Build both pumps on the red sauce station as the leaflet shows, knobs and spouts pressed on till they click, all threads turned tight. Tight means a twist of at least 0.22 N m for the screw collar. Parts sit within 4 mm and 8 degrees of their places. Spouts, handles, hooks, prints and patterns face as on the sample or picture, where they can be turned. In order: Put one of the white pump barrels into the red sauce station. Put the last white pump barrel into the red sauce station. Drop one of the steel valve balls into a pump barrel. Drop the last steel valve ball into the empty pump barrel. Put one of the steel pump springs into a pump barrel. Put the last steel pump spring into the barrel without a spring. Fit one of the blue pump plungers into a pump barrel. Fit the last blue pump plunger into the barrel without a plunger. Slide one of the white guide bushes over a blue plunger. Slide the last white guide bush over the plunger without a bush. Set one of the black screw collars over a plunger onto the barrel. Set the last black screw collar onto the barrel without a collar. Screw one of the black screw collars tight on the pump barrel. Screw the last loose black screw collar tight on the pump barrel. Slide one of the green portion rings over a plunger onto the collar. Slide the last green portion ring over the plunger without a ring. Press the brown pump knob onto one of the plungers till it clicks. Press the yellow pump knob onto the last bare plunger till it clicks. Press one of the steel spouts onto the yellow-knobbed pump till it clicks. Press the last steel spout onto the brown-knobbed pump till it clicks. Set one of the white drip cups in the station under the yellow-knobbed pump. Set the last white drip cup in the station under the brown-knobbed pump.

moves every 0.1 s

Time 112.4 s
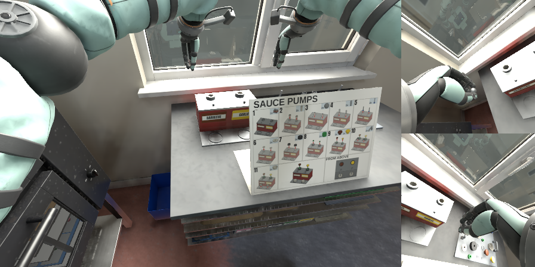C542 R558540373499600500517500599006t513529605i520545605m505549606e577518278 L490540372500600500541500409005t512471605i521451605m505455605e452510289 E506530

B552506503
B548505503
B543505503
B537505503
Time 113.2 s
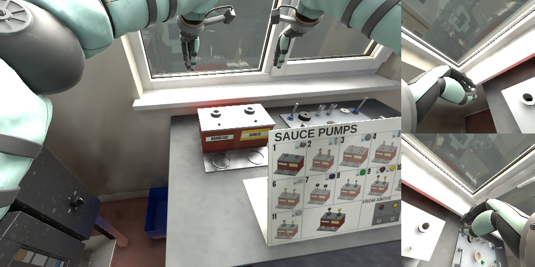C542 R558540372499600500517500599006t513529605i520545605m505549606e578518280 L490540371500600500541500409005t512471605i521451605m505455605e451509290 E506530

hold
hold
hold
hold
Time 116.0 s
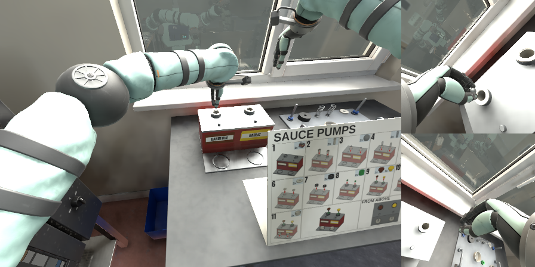C542 R558541373499600500517500599006t513529605i520545605m505549606e577519282 L511576373501600500511500401005t512471605i521451605m505455605e458526298 E506530

hold
L499503497
L500508496
L500510496
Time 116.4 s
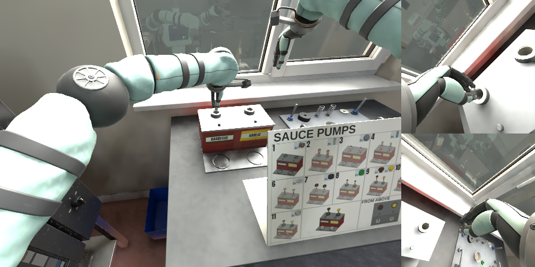C542 R558541373499600500517500599006t513529605i520545605m505549606e577519282 L511578373501600500512500401005t512471605i521451605m505455605e457527298 E506530

L500510497t501493498i498507498m500501500
L499505498t500498499i499502499
L499500499t500501500i500499500m500499500
Lt500501500i500499500m500499500
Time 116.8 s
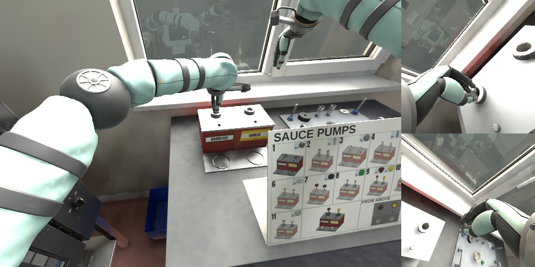C542 R558541373499600500517500599006t513529605i520545605m505549606e577519282 L511581373501600500511500401008t512473605i520450606m505454605e457528298 E506530

L499498498t500501500i500498500m500497500
Lt500502500i500498500m500497500
Lt500506500i500494500m500492500
Lm500491500
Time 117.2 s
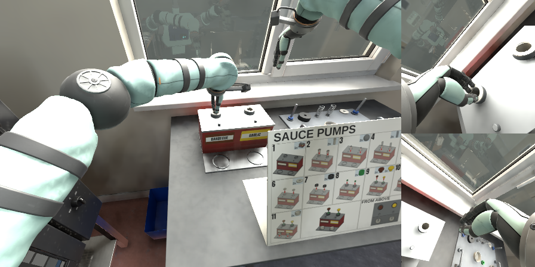C542 R558541373499600500517500599006t513529605i520545605m505549606e577519282 L511581372501600500511500401016t512476605i520446606m505449605e457528298 E506530

Lt501504500
Lt501501500
hold
hold
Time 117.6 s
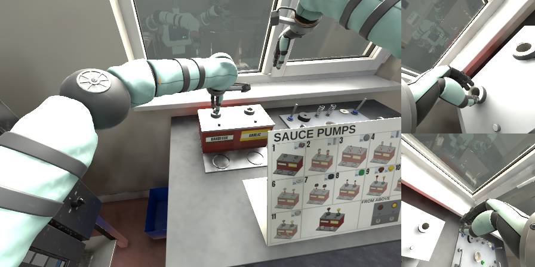C542 R558541373499600500517500599006t513529605i520545605m505549606e577519282 L511581372501600500511500401022t513478605i521443606m505444605e457528298 E506530

hold
hold
L495490498
R498499498 L489482499t500502500i499499500m500498500
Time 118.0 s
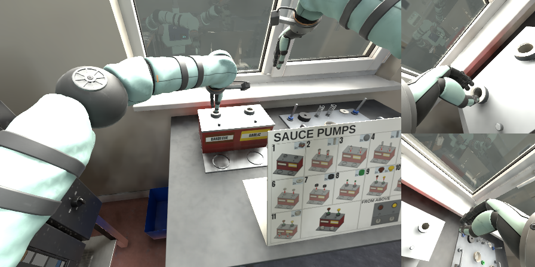C542 R558541373499600500517500599006t513529605i520545605m505549606e577519282 L510578373501600500512500401022t513478605i521443606m505443605e456527298 E506530

R490503500 L480482499500499500500t500506500i499494500m500494500
R482510502500501500500 L470487499500498500500
R478521504500502500500 L463491500500493500500
R477531505500502500500 L459493501500489500500
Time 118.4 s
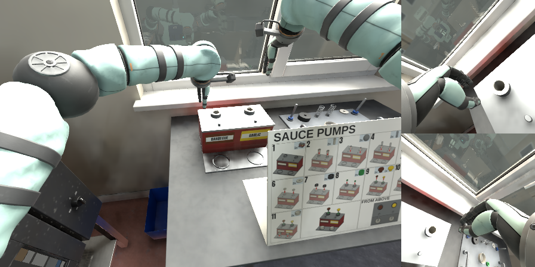C542 R552546375499600500518500598006t513529605i520545605m505549606e574521284 L499574373501600501517500401033t513483605i520438606m505438606e447522299 E506530

R481538503500502500500 L456494502500488500500e478491499
R487541501500503500500 L453495502500488501500
R493542500501503500500 L454496500499489501500
R495540499501502500500 L456496500499490500500
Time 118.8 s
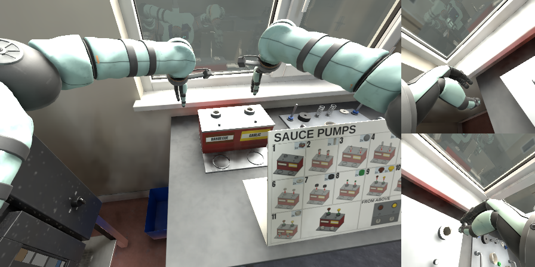C542 R545567376500600500523500597006t513529605i520545605m505549606e574529286 L477572374501600500536500407034t513484605i520437606m505438606e435518297 E506530

R497532499 L464497501500493500500
R499522499500501500500 L475498500500495500500
R500511498 L487498499
hold
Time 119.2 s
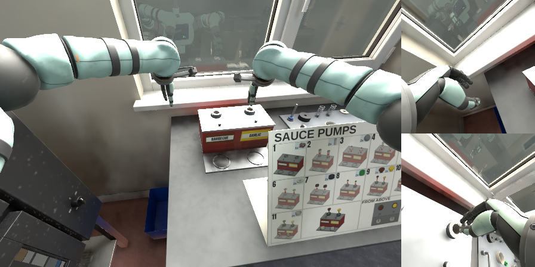C542 R545576376500600500524500597006t513529605i520545605m505549606e576534287 L468572375501600500541500409034t513484605i520437606m505438606e428517296 E506530

L500498498
hold
hold
hold
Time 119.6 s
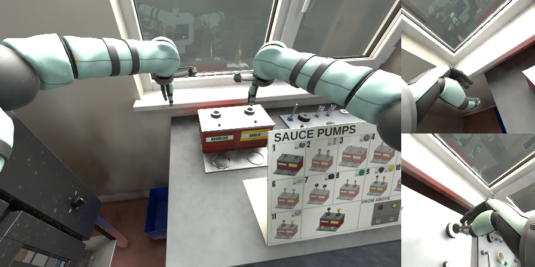C542 R545576376500600500524500597006t513529605i520545605m505549606e575534287 L467572375501600500541500409034t513484605i520437606m505438606e428517296 E506530

L501498499
R501498498
hold
hold
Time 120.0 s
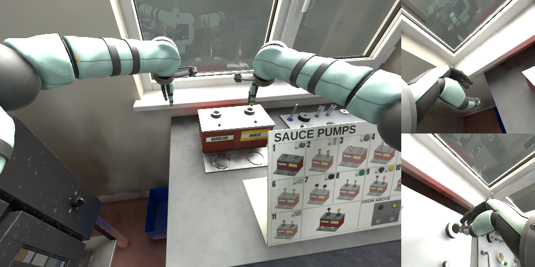C542 R545575376500600500524500597006t513529605i520545605m505549606e576534287 L468572375501600500541500409034t513484605i520437606m505438606e428517296 E506530

hold
R499504499
R499509499
R499511498
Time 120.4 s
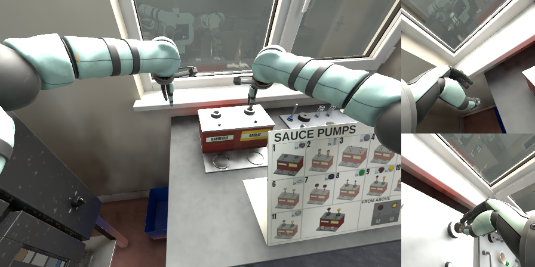C542 R545579377500600500524500597006t513529605i520545605m505549606e576535287 L468572375501600500541500409034t513484605i520437606m505438606e428517296 E506530

R499509498t501507498m500495498e497504502
R500505498t500502499i500499499m500498499
Rt500499500i500501500m500501500
Rt500499500i500502500
